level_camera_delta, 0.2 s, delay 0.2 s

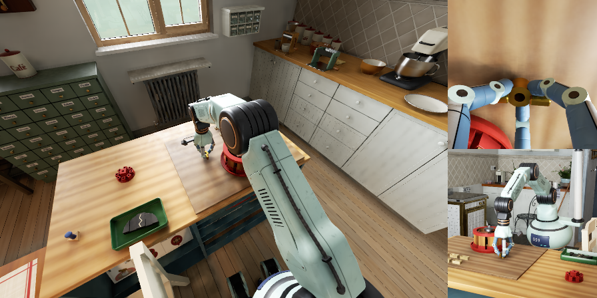R -97 630 557, 0 100 0, 1 0 100, 22, tips 0 -21 145, 14 7 145, -17 10 146. Base. Camera 664, 0 73 68, 100 0 0

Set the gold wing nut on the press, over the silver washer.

R520426497500507500485t500519490i477487485m526485483 B500500500
